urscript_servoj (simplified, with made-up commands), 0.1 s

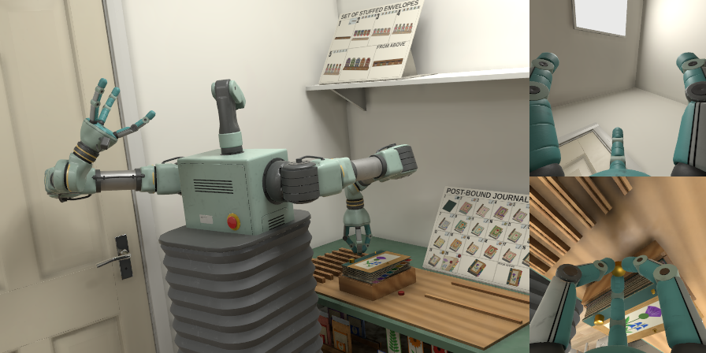R joints 90 20 -110 91 -114 83 -49, 508 -75 104, 0 1 -100, 11 -99 -1, 13, tips 0 -13 146, 13 7 146, -14 8 146. L joints 82 142 83 105 -82 86 -95, -262 80 721, 53 -39 75, 43 -64 -64, 142, tips 0 82 147, 71 -41 147, -71 -41 147. Torso joints 442. Base. Camera -1237 -1199 756, 74 64 -17, 64 -76 -11
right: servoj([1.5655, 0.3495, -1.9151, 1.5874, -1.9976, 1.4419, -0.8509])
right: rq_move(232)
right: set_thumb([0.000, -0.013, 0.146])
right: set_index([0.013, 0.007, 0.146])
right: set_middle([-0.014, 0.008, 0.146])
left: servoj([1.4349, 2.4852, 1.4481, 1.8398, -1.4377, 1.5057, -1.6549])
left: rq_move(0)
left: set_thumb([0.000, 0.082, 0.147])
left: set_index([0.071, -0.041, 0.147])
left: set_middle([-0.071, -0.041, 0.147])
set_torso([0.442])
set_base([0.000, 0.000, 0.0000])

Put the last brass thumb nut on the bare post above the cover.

right: servoj([1.6498, 0.3928, -1.9709, 1.6322, -1.9153, 1.4102, -1.4169])
right: rq_move(255)
right: set_thumb([0.000, -0.004, 0.142])
right: set_index([0.001, 0.001, 0.140])
right: set_middle([-0.003, 0.002, 0.141])
set_base([0.000, 0.000, 0.0003])
